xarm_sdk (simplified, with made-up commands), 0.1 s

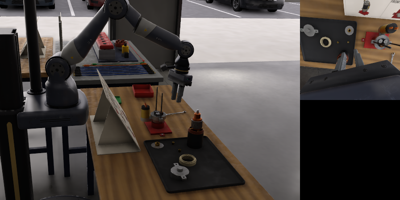R 552 -170 226, -12 -4 -99, -35 94 0, 26. Base. Camera 40 -1538 783, 26 90 -36, 97 -26 4
arm.set_servo_cartesian([551.7, -169.6, 225.9, 179.9, -7.3, -159.5])
arm.set_gripper_position(202)
base.move(0.0, 0.0, 0.0)

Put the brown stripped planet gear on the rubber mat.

arm.set_servo_cartesian([549.7, -115.5, 237.2, 179.6, -8.8, -165.9])
